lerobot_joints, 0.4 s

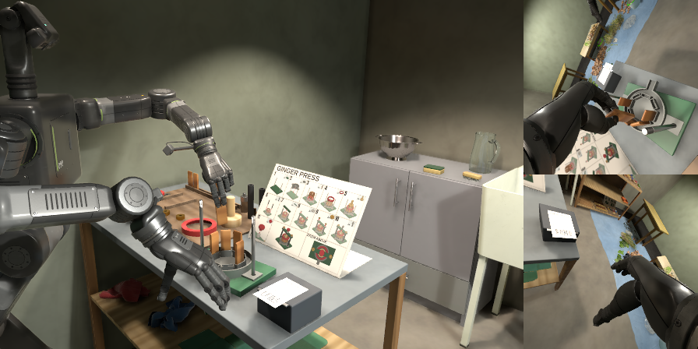R joints 67 89 -77 122 -126 57 -125, 401 -404 988, 0 0 -100, 99 -17 0, 96, tips 15 -12 123, 21 106 124, 4 106 125, -13 107 122, -28 104 102. L joints 94 37 -100 107 80 -45 -7, 467 44 1015, 24 9 -97, -23 97 3, 3, tips 15 -37 124, 24 -55 125, 7 -55 126, -10 -42 56, -22 -42 51. Torso joints 357. Base. Camera 435 -1117 1434, 13 95 -28, 99 -13 1
{"right_j1.pos": 67.2, "right_j2.pos": 89.1, "right_j3.pos": -77.3, "right_j4.pos": 122.5, "right_j5.pos": -125.6, "right_j6.pos": 56.7, "right_j7.pos": -125.3, "right_grip.pos": 100, "right_thumb_x.pos": 15.0, "right_thumb_y.pos": -12.0, "right_thumb_z.pos": 123.1, "right_index_x.pos": 21.1, "right_index_y.pos": 105.6, "right_index_z.pos": 124.2, "right_middle_x.pos": 4.0, "right_middle_y.pos": 106.3, "right_middle_z.pos": 125.3, "right_ring_x.pos": -12.5, "right_ring_y.pos": 106.7, "right_ring_z.pos": 121.6, "right_little_x.pos": -28.1, "right_little_y.pos": 104.4, "right_little_z.pos": 102.2, "left_j1.pos": 94.3, "left_j2.pos": 37.3, "left_j3.pos": -99.9, "left_j4.pos": 106.9, "left_j5.pos": 80.0, "left_j6.pos": -45.1, "left_j7.pos": -7.5, "left_grip.pos": 3, "left_thumb_x.pos": 14.9, "left_thumb_y.pos": -36.6, "left_thumb_z.pos": 124.1, "left_index_x.pos": 24.1, "left_index_y.pos": -54.8, "left_index_z.pos": 125.5, "left_middle_x.pos": 6.6, "left_middle_y.pos": -54.8, "left_middle_z.pos": 125.6, "left_ring_x.pos": -10.5, "left_ring_y.pos": -42.1, "left_ring_z.pos": 56.3, "left_little_x.pos": -21.9, "left_little_y.pos": -41.5, "left_little_z.pos": 50.9, "t1.pos": 356.8, "forward.pos": 0.0, "left.pos": 0.0, "turn_left.pos": 0.0}

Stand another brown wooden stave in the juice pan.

{"right_j1.pos": 67.3, "right_j2.pos": 89.0, "right_j3.pos": -77.1, "right_j4.pos": 122.7, "right_j5.pos": -125.6, "right_j6.pos": 57.0, "right_j7.pos": -125.2, "right_grip.pos": 100, "right_thumb_x.pos": 14.9, "right_thumb_y.pos": -12.0, "right_thumb_z.pos": 123.1, "right_index_x.pos": 21.1, "right_index_y.pos": 105.6, "right_index_z.pos": 124.3, "right_middle_x.pos": 3.9, "right_middle_y.pos": 106.3, "right_middle_z.pos": 125.3, "right_ring_x.pos": -12.6, "right_ring_y.pos": 106.7, "right_ring_z.pos": 121.6, "right_little_x.pos": -28.2, "right_little_y.pos": 104.3, "right_little_z.pos": 102.2, "left_j1.pos": 88.4, "left_j2.pos": 24.0, "left_j3.pos": -98.3, "left_j4.pos": 94.8, "left_j5.pos": 85.5, "left_j6.pos": -43.0, "left_j7.pos": -23.6, "left_grip.pos": 0, "left_thumb_x.pos": 17.9, "left_thumb_y.pos": -57.4, "left_thumb_z.pos": 116.1, "left_index_x.pos": 21.6, "left_index_y.pos": -44.4, "left_index_z.pos": 121.4, "left_middle_x.pos": 5.5, "left_middle_y.pos": -45.2, "left_middle_z.pos": 120.8, "left_ring_x.pos": -10.7, "left_ring_y.pos": -42.3, "left_ring_z.pos": 56.0, "left_little_x.pos": -21.5, "left_little_y.pos": -41.5, "left_little_z.pos": 50.9, "t1.pos": 356.9, "forward.pos": 0.0, "left.pos": -0.1, "turn_left.pos": 0.0}
